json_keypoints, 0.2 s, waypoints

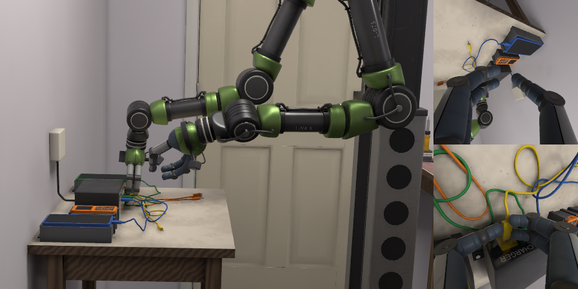R 566 -161 854, 3 45 -89, -13 89 44, 8, tips 0 -12 128, 12 12 130, -12 14 131. L 467 181 1012, 57 -44 -70, 81 45 37, 17, tips 0 17 146, 12 -16 147, -12 -17 147. Base. Camera 394 1727 1347, -4 -98 -17, -100 3 3
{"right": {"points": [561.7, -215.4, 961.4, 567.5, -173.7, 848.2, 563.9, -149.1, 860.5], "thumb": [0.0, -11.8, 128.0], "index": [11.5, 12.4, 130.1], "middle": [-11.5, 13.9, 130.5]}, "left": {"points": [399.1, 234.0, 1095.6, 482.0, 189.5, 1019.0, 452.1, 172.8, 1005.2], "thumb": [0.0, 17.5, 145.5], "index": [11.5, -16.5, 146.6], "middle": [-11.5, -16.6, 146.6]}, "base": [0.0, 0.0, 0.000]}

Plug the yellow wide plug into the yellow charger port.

{"right": {"points": [559.7, -215.0, 961.4, 564.7, -170.0, 849.9, 562.1, -152.2, 858.8], "thumb": [0.0, -9.1, 126.5], "index": [11.5, 8.5, 128.3], "middle": [-11.5, 9.0, 128.5]}, "left": {"points": [399.7, 234.0, 1095.4, 482.5, 189.3, 1018.6, 452.9, 172.8, 1005.0], "thumb": [0.0, 17.6, 145.5], "index": [11.5, -16.6, 146.5], "middle": [-11.5, -16.7, 146.5]}, "base": [0.3, 0.0, 0.000]}
